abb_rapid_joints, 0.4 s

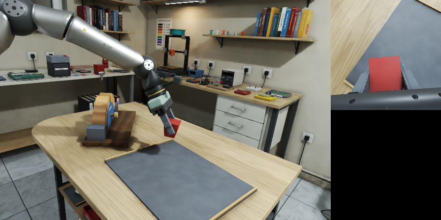R joints -2 42 -28 79 -3 41 44, 675 -255 116, 24 -42 -87, -85 -52 2, 49. Torso joints 428. Base. Camera 162 -710 406, 68 66 -32, 71 -70 6
MoveAbsJ [-1.7,42.0,-27.6,79.1,-3.0,41.0,44.1], vmax, fine, tool0;
g_MoveTo 49.4;
Set_torso [427.9];
Set_base [0.0,0.0,0.0];

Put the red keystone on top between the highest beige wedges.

MoveAbsJ [-1.6,33.7,-20.5,86.7,-3.8,37.0,30.9], vmax, fine, tool0;
g_MoveTo 39.4;
Set_base [0.0,-0.1,0.0];
